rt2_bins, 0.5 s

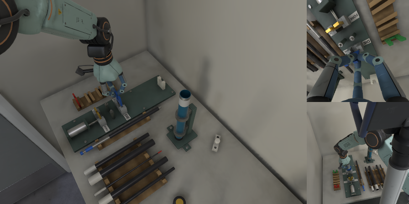R 397 379 84, 2 -11 -99, 77 63 -5, 1, tips 0 -9 146, 5 3 145, -9 5 145. Camera 332 -126 694, 23 54 -81, 90 -43 -3

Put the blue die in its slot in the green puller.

0 128 129 124 126 127 132 255 128 128 128 128 128 128 128 128 128
